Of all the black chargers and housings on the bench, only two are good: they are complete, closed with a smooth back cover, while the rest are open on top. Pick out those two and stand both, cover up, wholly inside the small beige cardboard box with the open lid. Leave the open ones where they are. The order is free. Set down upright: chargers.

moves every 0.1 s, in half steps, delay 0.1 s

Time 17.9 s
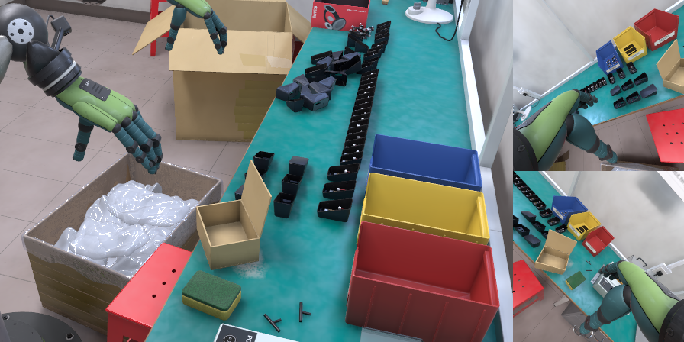C535 R451613421500600500600500497096t515488623i521606624m504606625r487607622l472604602e369603371 L469614540500600500400500502096t515512623i521394624m504394625r487393622l472396602e397602602

hold
Lm500502500
Li498500500m500519499r500511501l500502501
Li496500500m500544485r500542494l502524507
Li495500500m501555462r502563467l506554496
Lm502541456r503551448l507561468
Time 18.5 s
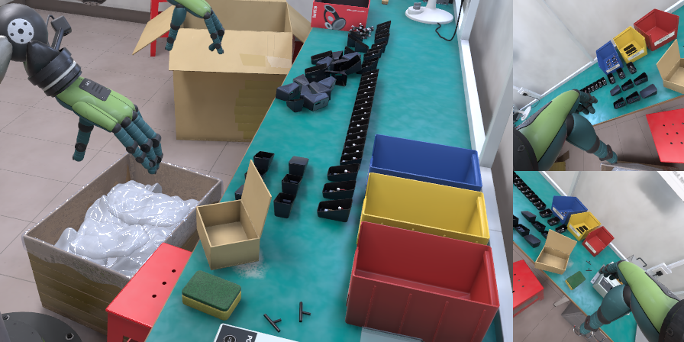C535 R451613421500600500600500496096t515488623i521606624m504606625r487607622l472604602e369603371 L469614540500600500400500503086t515512623i518395624m504428617r487422620l473411608e397602602

Li498500500m502518469l505539455
Lm501504487l501512464
Lm500501494l500500486
Li500501500m500500495r500499495l500499494
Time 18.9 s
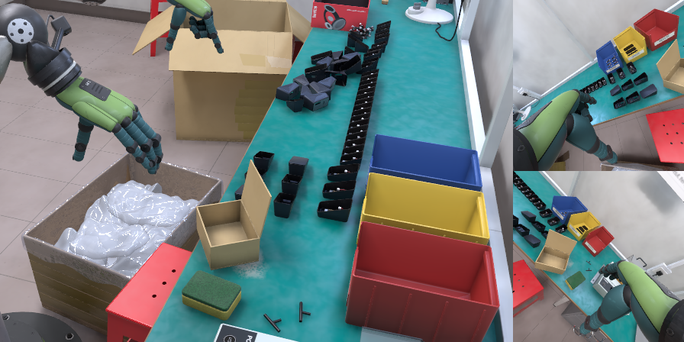C535 R451613421500600500600500496096t515488623i521606624m504606625r487607622l472604602e369603371 L469614540500600500400500502072t515512623i516395624m506456578r490460571l478462564e397602602

L508508498501502498500t500494501i500506501
L522518495505504496500t500489501i500511501
L539536489507508492500t500488501i500515501r500500499
L558550486509512489500t500487500i500507500
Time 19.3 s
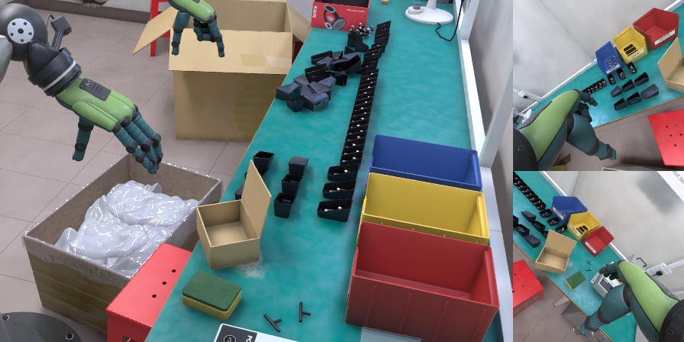C535 R451613421500600500600500496096t515488623i521606624m504606625r487607622l472604602e369603371 L474619539503600503400503506056t515502624i516406625m506456574r490459566l478461560e398603600

L569562483513514487500t500494500i500506500
L574566482515516483500t500495500
L577568481515516483500t500495500i500507500r500500499l501500499
L579568482515516483500t500499500i500501500r500501500
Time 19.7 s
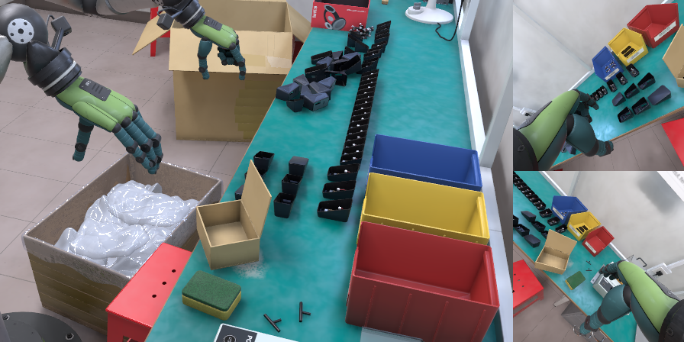C535 R451613421500600500600500496096t515488623i521606624m504606625r487607622l472604602e369603371 L491633535514598513402511518044t515494624i516413625m506456574r490460566l479461560e401609593

L577566481513516482500t500499500r499500500
L577568481513516482500r500500501
L576568483513516482500
L576568483515516483500
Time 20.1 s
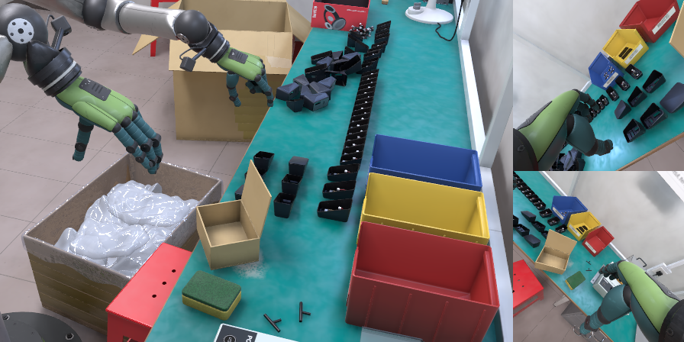C535 R451613421500600500600500496096t515488623i521606624m504606625r487607622l472604602e369603371 L508647532527594520407520531044t515493624i516413625m506456574r490460566l479461559e405613582

L576570483515516483500e525508443
L577570481513516482500
L573566483512516484500r500500499
L566568484511514486500
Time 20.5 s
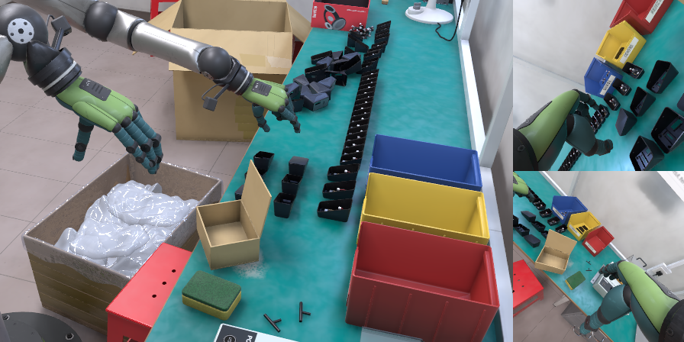C535 R451613421500600500600500496096t515488623i521606624m504606625r487607622l472604602e369603371 L525663528540588526414526545044t515493624i516413625m506456574r490460567l479461559e411614567

L547560488509510489500
L522544495
L507526500
L502512501499500497500
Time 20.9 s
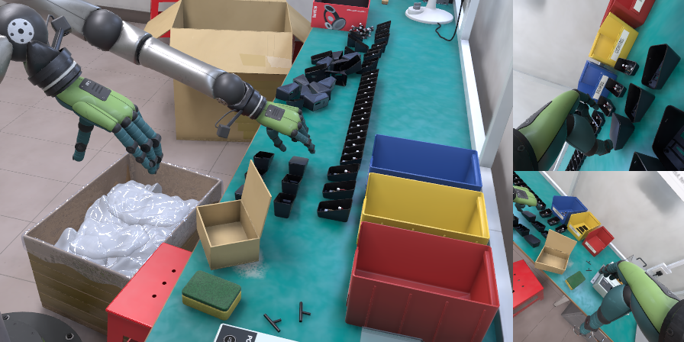C535 R451613421500600500600500497096t515488623i521606624m504606625r487607622l472604602e369603371 L531673527545585527417527549044t515493624i516413625m506456574r490460566l479461559e414614555

L501504498
hold
hold
hold
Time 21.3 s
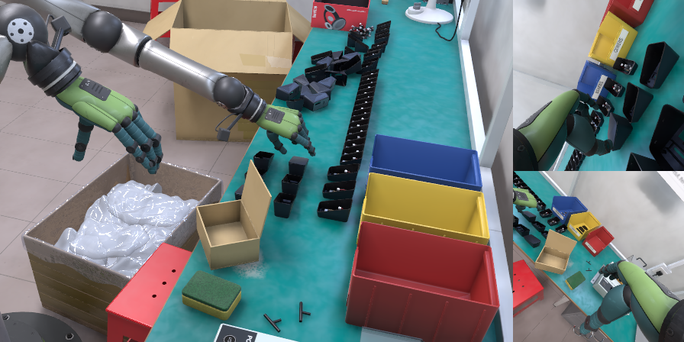C535 R451613421500600500600500497096t515488623i521606624m504606625r487607622l472604602e369603371 L531673527545585527418528549044t515493624i516413625m506456574r490460566l479461559e414614555

L500512500
L498528499499498502500
L498536499
L499534497
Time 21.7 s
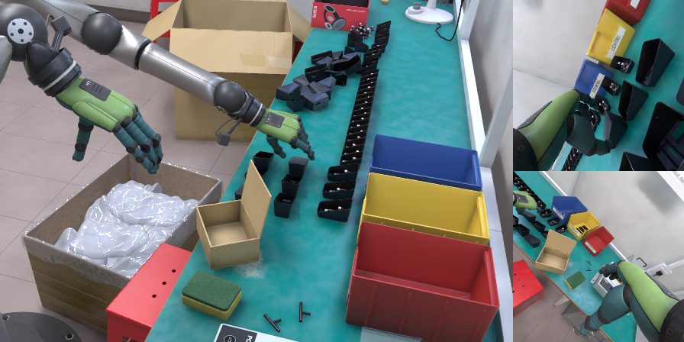C535 R451613421500600500600500496096t515488623i521606624m504606625r487607622l472604602e369603371 L531678526545585527417528549044t515493624i516413625m506456574r490460566l479461559e414615551

L501532498498498499500
L501526498
L500514500500500500500
hold
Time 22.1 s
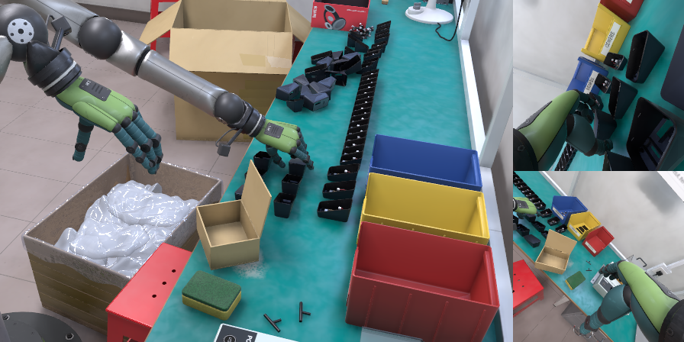C535 R451613421500600500600500496096t515488623i521606624m504606625r487607622l472604602e369603371 L531684526545585527417528548044t515493624i516413625m506456574r490460566l479461559e415614543

hold
Lt500497500i500504500
Lt500492500i500509500
Lt500488500i500513500
Lt500489500i500512500
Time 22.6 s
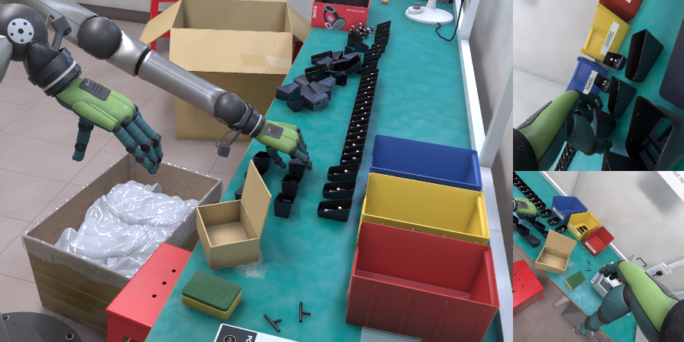C535 R451613421500600500600500497096t515488623i521606624m504606625r487607622l472604602e369603371 L531684526545585527417528548036t515488624i516419625m506456574r490460566l479461559e415614543

Lt500491500i500512500
Lt500492500i500504500
Lt500500499
Lt500495499i500506499m500500498r500500498l500499498
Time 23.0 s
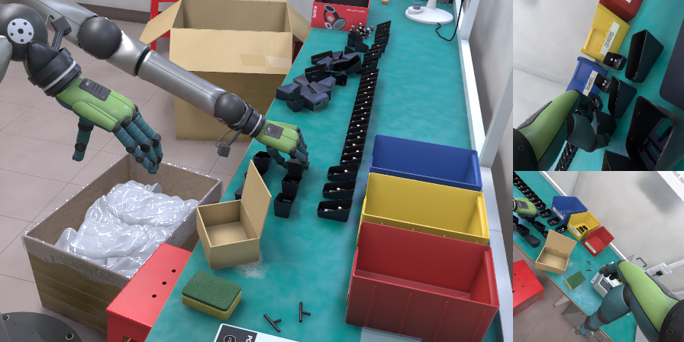C535 R451613421500600500600500496096t515488623i521606624m504606625r487607622l472604602e369603371 L531684526545585527417528548025t515481625i515427626m506456574r490460566l479461559e415614543

Lt501492498i501511498m500500497r500500497l500500497
Li501509498m500500497l501500497
Lt501487498i501512498m500500497r500500497l501500498
Li501511498m500500497r500500497l501499498
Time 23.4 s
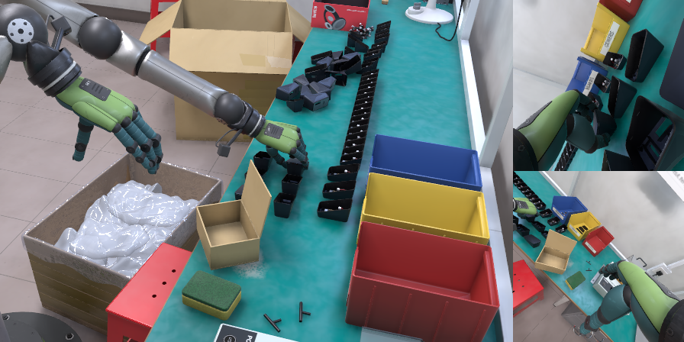C535 R451613421500600500600500496096t515488623i521606624m504606625r487607622l472604602e369603371 L531684526545585527417528548024t515481624i516429625m506456570r490460563l479461556e415614543

Lm500500497l500500498
L500498500m500500497r500500497l500500498
L500484500
L500464500m500500497r500499497l500499498
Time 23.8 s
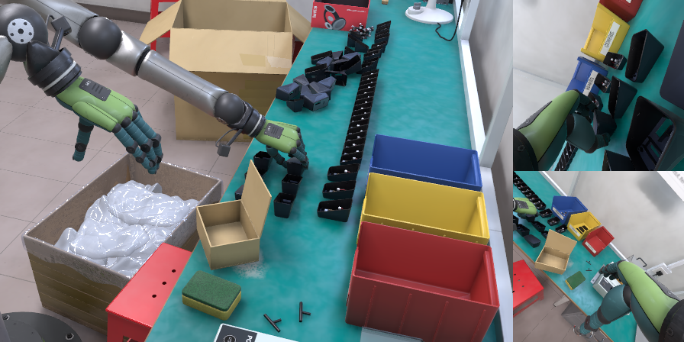C535 R451613421500600500600500496096t515488623i521606624m504606625r487607622l472604602e369603371 L531682526545585527417528548023t515481624i515429625m506456567r491460559l479461553e415614546

L498440499
L491422495500502500500m500500497
L470428480500510500500m500499498r499499499l500499499e487498581
L444450462499518502500
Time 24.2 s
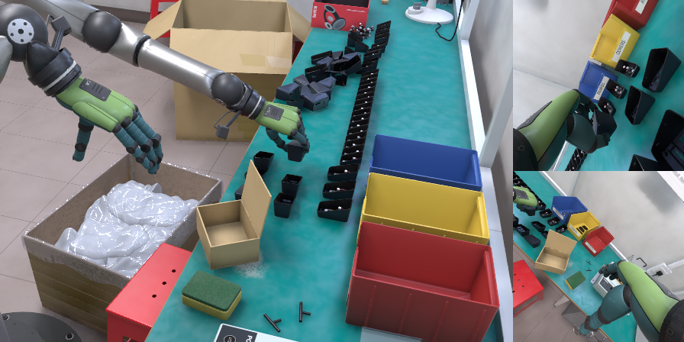C535 R451613421500600500600500497096t515488623i521606624m504606625r487607622l472604602e369603371 L529667524546585526418529550024t515481624i515429625m506456564r490459557l479460552e412615561

L426470448499524502500
L420488443500528500500r500499499l500499499
L418494439500530500500
L418494439499530502500
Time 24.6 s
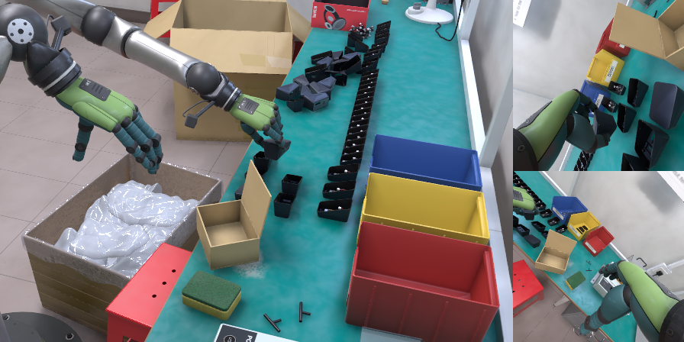C535 R451613421500600500600500497096t515488623i521606624m504606625r487607622l472604602e369603371 L512663512550585516430528566024t515481624i515429625m506455563r490458556l478458551e406618574

L422496436499530502500
L427496431499530502500
L432498424499532502500
L437498422500534500500
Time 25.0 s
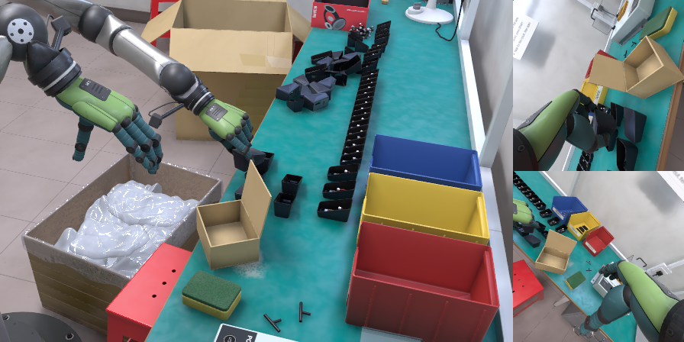C535 R451613421500600500600500497096t515488623i521606624m504606625r487607622l472604602e369603371 L496662497552586505446528580024t515481624i515429625m506455563r490458556l478458551e404618578

L442498418500534500500e518482494
L447498417499534502500
L449498413499536502500
L454498414499536502500
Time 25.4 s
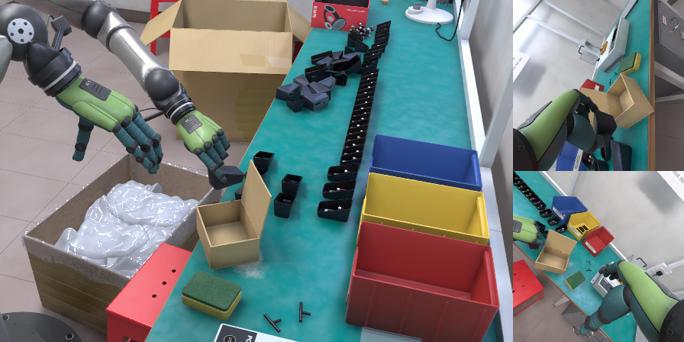C535 R451613421500600500600500496096t515488623i521606624m504606625r487607622l472604602e369603371 L484661478551586491469528591024t515481624i515429625m506455563r490458556l478458551e408614575

L471500412499534502500
L492504413500532500500
L518508436500522500500
L540508461500512500500e539446439
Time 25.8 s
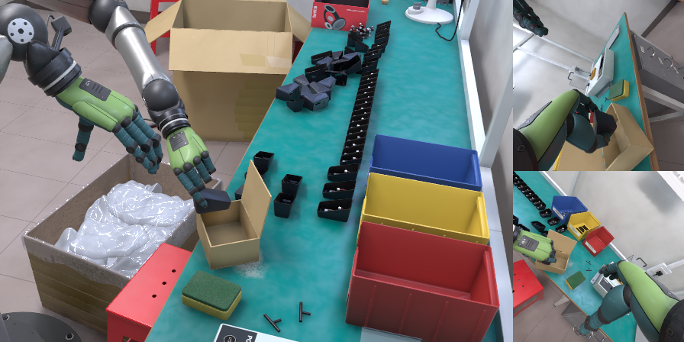C535 R451613421500600500600500496096t515488623i521606624m504606625r487607622l472604602e369603371 L480662461548586481489528596024t515481624i515429625m506455563r490458556l478458551e415607567

L549508476500506500500e522474443
L536510482500504500500
L521516489
L509514496497502501500
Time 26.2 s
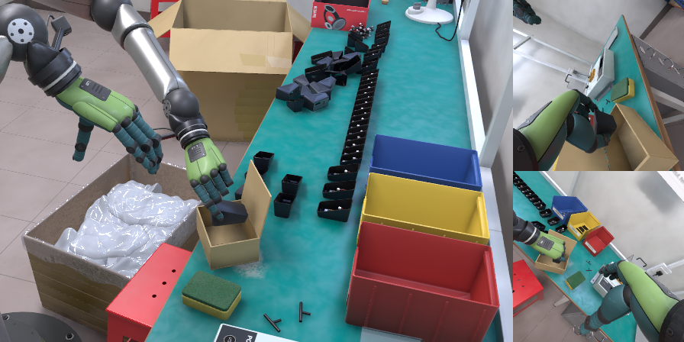C535 R451613421500600500600500497096t515488623i521606624m504606625r487607622l472604602e369603371 L489665455547586479494527596024t515481624i515429625m506455563r490458556l478458551e420603554

L504508498
L501502498500500500500
hold
hold
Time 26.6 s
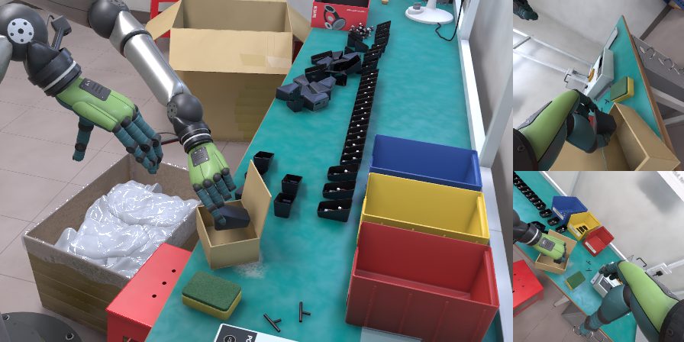C535 R451613421500600500600500496096t515488623i521606624m504606625r487607622l472604602e369603371 L490666455547586478494528596024t515481624i515429625m506455563r490458556l478458551e419605553

hold
L500510500500494500500
L503520499500490500500e509484489
L502534497500492500500
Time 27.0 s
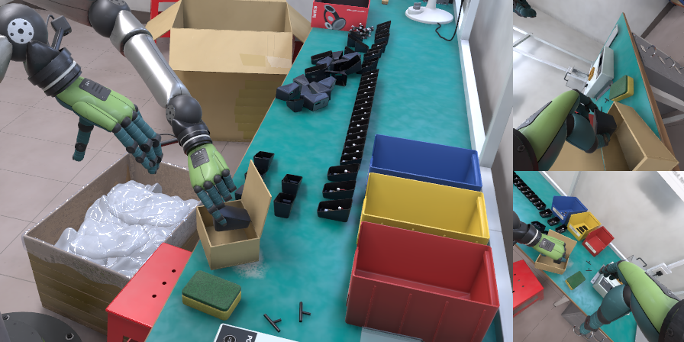C535 R451613421500600500600500496096t515488623i521606624m504606625r487607622l472604602e369603371 L490667455547586479491528596024t515481624i515429625m506455563r490458556l478458551e420604552

L503546499501494498500
L501550498
L501542498500500500500
L500534496
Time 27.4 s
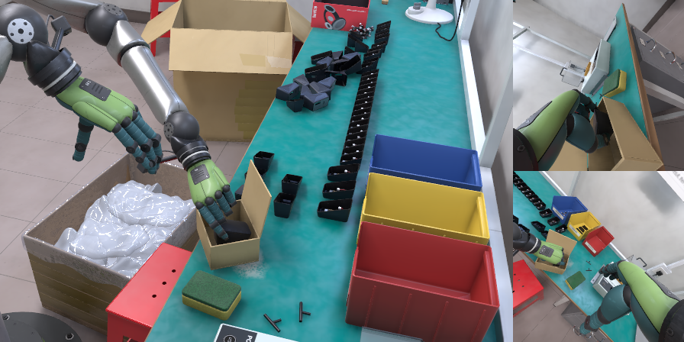C535 R451613421500600500600500496096t515488623i521606624m504606625r487607622l472604602e369603371 L490678455548586481488528595024t515481624i515429625m506455563r490458556l478458551e417610547

L503524495
L504518493
L501514494
L500508496
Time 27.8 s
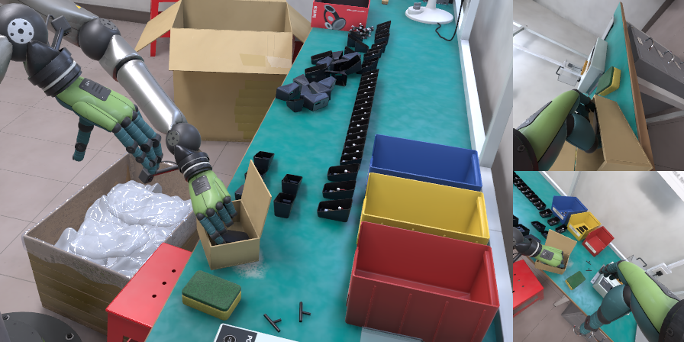C535 R451613421500600500600500496096t515488623i521606624m504606625r487607622l472604602e369603371 L491682454548586481488528595024t515481624i515429625m506455563r490458556l478458551e414615544

L501502498
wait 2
Lt500491499i501508499r500499500
Lt500497500i500503500
Lt500501500i500499500r500501500
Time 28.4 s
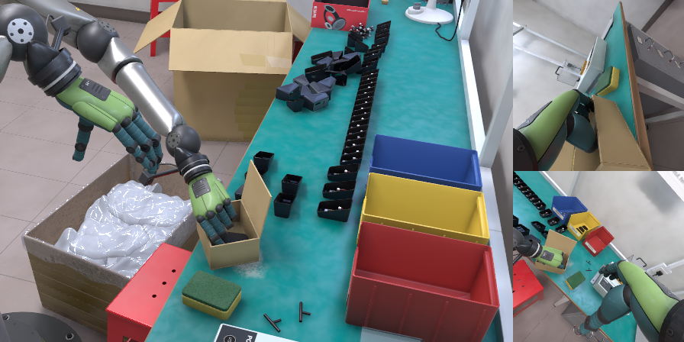C535 R451613421500600500600500497096t515488623i521606624m504606625r487607622l472604602e369603371 L491683453548586481488528595024t515481624i515428626m506455563r490457556l478458551e414616543

Lt500502500r500501500
Lt500502500i500499500
hold
L500498500
L500482500
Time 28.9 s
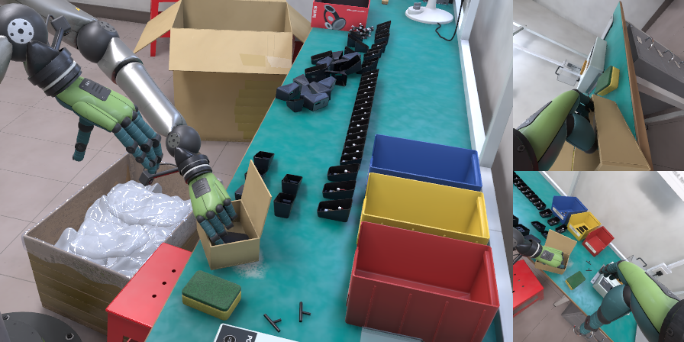C535 R451613421500600500600500497096t515488623i521606624m504606625r487607622l472604602e369603371 L491683453548586481488528595027t515483624i515427626m506455563r490458556l478458551e414616543

L500464500
L497456501500498500500e533438522
L492460505501494503500e533432522
L490462508500494504500t500498500i500498500m500501503r500501502l500501502e521454524
